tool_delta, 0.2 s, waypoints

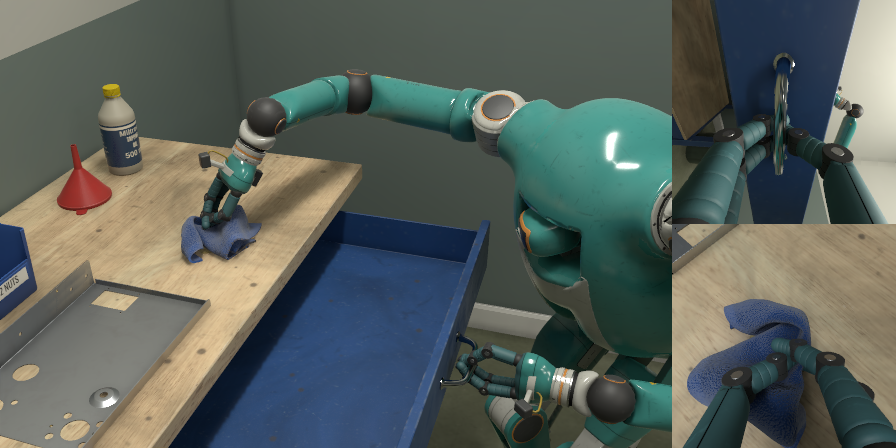R -261 707 1248, -51 85 -17, -42 -6 91, 0, tips 0 7 140, 12 -4 144, -12 23 144. L 194 840 985, -89 3 45, -3 -100 2, 0, tips 0 0 143, 12 -3 145, -12 -3 145. Camera 1643, -2 50 87, 100 3 0

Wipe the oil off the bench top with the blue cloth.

R499499502t500516488i500484490m500490497 L502498497500500500501t500478484i500516491m500518490
